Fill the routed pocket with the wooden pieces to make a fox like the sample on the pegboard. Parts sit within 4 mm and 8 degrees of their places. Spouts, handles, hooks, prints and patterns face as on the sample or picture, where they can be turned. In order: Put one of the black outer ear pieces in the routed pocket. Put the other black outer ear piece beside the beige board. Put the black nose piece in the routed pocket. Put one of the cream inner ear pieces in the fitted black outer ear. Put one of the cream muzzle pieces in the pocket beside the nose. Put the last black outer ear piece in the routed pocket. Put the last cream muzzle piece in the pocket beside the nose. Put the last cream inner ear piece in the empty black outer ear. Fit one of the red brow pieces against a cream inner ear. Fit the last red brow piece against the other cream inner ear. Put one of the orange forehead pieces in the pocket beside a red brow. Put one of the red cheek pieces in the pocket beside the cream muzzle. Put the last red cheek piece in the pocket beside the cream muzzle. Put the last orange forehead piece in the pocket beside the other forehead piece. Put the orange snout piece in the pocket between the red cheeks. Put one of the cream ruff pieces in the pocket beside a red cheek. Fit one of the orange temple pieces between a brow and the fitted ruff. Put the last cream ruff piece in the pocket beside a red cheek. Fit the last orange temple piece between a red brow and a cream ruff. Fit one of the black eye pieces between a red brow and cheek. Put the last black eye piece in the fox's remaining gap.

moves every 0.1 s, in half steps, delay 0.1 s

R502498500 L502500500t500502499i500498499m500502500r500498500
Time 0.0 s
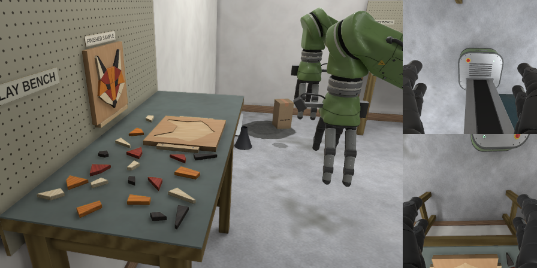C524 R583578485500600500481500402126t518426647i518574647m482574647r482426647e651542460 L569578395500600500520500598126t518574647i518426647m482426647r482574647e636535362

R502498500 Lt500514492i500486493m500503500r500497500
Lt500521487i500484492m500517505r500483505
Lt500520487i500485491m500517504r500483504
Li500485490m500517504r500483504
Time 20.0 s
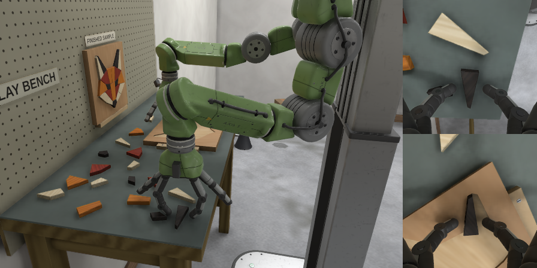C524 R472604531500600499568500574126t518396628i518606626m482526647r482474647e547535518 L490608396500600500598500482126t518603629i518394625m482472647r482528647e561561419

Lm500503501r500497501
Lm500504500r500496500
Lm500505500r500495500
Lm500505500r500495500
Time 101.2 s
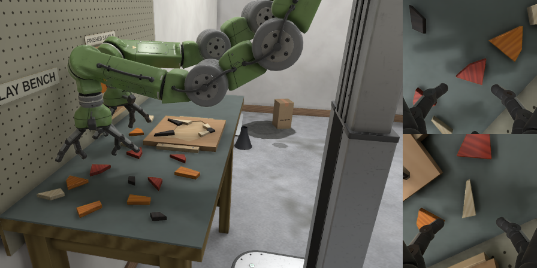C524 R434598487500600500432500427126t518401631i518604628m482548647r482452647e510531501 L429598440500600500403500474126t518599631i518397628m482459647r482541647e505542426

R502498502
L502498500
hold
R503498503 L502496502
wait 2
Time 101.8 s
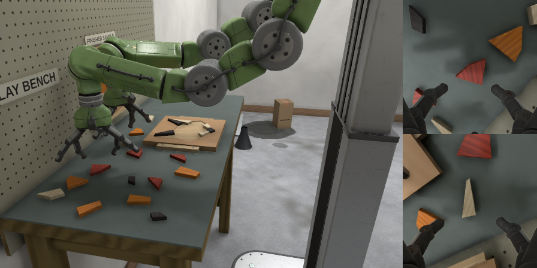C524 R434598487500600500432500427126t518401631i518604628m482548647r482452647e510531501 L429598440500600500403500474126t518599631i518397628m482459647r482541647e505542426

R505498503
hold
Rm500485500r500514500
L504498501
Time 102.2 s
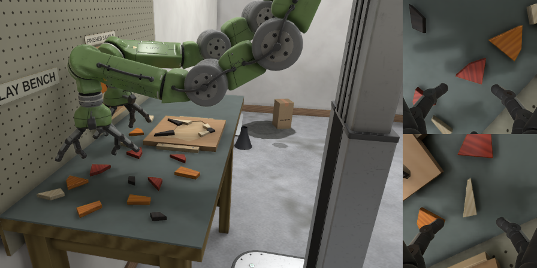C524 R434598487500600500432500427126t518401631i518604628m482548647r482452647e511532501 L429598441500600500403500474126t518599631i518397628m482459647r482541647e505542426

Rm500486500r500514500
Rm500488500r500512500
Rr500509500
hold
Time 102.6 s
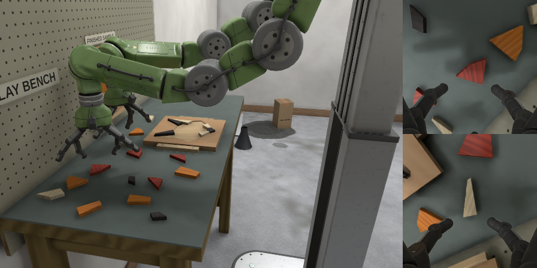C524 R434598487500600500432500427126t518401631i518604628m482532647r482467647e511532501 L429598441500600500403500474126t518599631i518397628m482459647r482541647e505543426

hold
hold
hold
hold
R504514499t500503503i500502498
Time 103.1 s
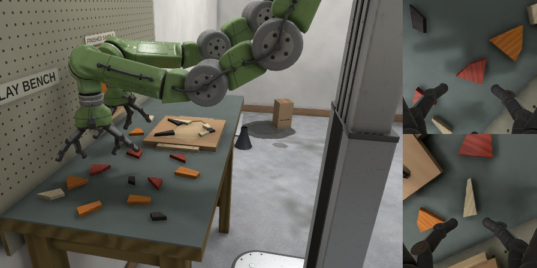C524 R434598487500600500432500427126t518401631i518604628m482526647r482473647e511532501 L429598441500600500403500474126t518599631i518397628m482459647r482541647e505542426

R504530499
R504538501
R502536502t500500501
R504528501t500499500
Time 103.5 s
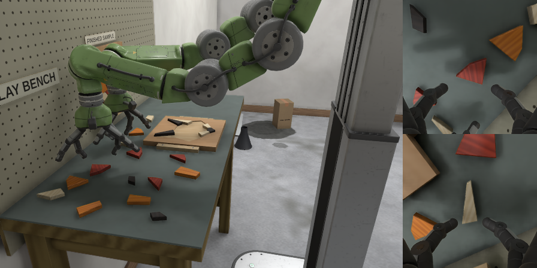C524 R434605487500600500432500427126t518404634i518605627m482526647r482473647e510532501 L429598441500600500403500474126t518599631i518397628m482459647r482541647e505542426

R504516501t500498499
R504506501t500496497
Rt500496496
R502498502t500495495
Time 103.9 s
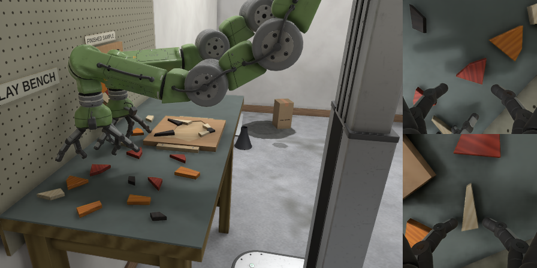C524 R434608487500600500432500427126t518401632i518605626m482526647r482473647e510531501 L429598441500600500403500474126t518599631i518397628m482459647r482541647e505543426

hold
Rt500500501m500496500r500504500
Rt500502502r500503501
Rt500501501m500496500r500503501
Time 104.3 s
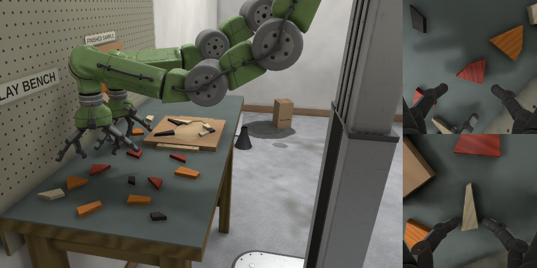C524 R434608487500600500432500427126t518397629i518605626m482525647r482475647e509531501 L429598441500600500403500474126t518599631i518397628m482459647r482541647e505542426

Rt500498498m500496500r500504500
Rt500498498m500496500r500505499
Rt500499499m500496500r500505499
Rm500496500r500505500
Rr500504500
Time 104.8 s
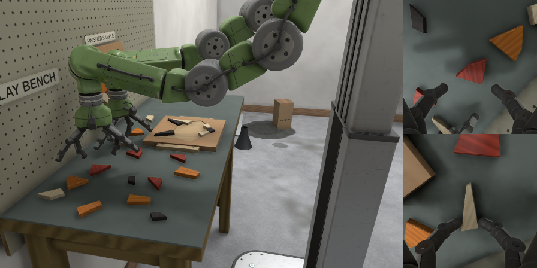C524 R434608487500600500432500427126t518397629i518605626m482519647r482480647e509531501 L429598441500600500403500474126t518599631i518397628m482459647r482541647e505543426

Rt500501501m500495499r500504500
Rm500494498r500505499
Rm500493498r500506499
Rr500507498
Rm500493498
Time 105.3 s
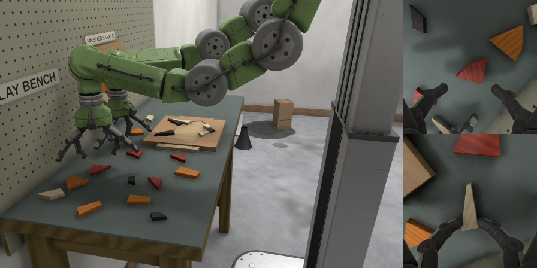C524 R434608487500600500432500427126t518398630i518605626m482518647r482482648e509531501 L429598441500600500403500474126t518599631i518397628m482459647r482541647e505542426

R504496501
R504486501
R504474501
R507462503500490500500
R511454504500476500500
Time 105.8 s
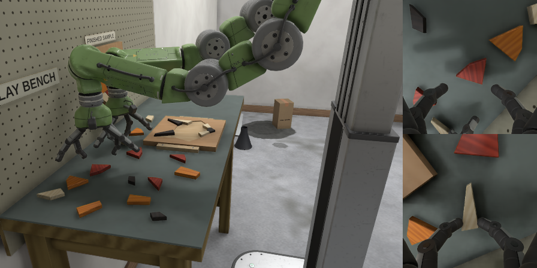C524 R434606487500600500432500427126t518398629i518605626m482518647r482482647e510532501 L429598441500600500403500474126t518599631i518397628m482459647r482541647e505542426

R522456505500450500500
R532464507500422500500
R541476509502402500500
R543486509502392500500
